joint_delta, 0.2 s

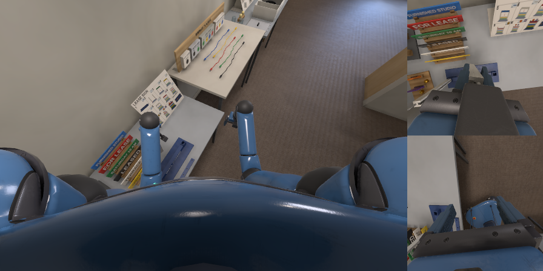R joints -2 7 104 1 -103 -157, 502 -198 314, 14 2 -99, -35 -93 -6, 94. L joints -1 -3 125 -21 -105 34, 443 283 376, 25 34 -91, 67 -74 -9, 28. Torso joints 845. Base. Camera 91 -1 1049, 43 -1 -90, -3 -100 0

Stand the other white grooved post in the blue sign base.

R501500500501500500500 L410549419475488663472 B500500500
